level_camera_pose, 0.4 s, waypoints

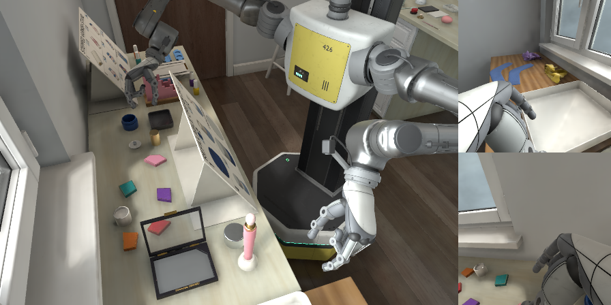R -276 629 891, 19 72 -67, -96 0 -27, 31, tips 13 18 134, 17 84 136, 6 46 80, -11 43 71. L 175 592 346, -53 83 -14, -25 0 97, 35, tips 13 -15 134, 16 -86 136, 7 -47 80, -11 -44 71. Base. Camera 1558, 0 69 72, 100 0 0
R431657473519572433404500473031t500500500i500500500m500500500r500500500 L544648337447583486475500597035t500500500i500500500m500500500r500500500 B500500500

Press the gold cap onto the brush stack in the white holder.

R430678483523574437406500466030 L554645325447583485473500596035i500499500r500500499
